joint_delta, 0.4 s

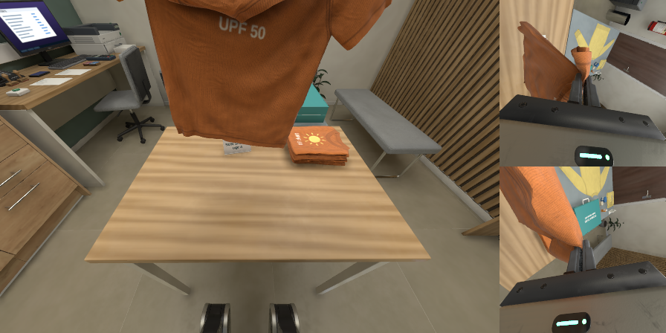R joints 126 30 -70 90 -101 105 -33, 483 -138 524, 74 -2 -67, 67 -1 74, 3. L joints 149 41 -106 100 -81 76 -30, 483 164 486, 74 -7 -67, 68 8 73, 5. Torso joints 378. Base. Head 0 46. Camera 121 0 453, 70 0 -72, 0 -100 0

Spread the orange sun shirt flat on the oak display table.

R547472450459521499528497 L434569488620464363651495 E500499
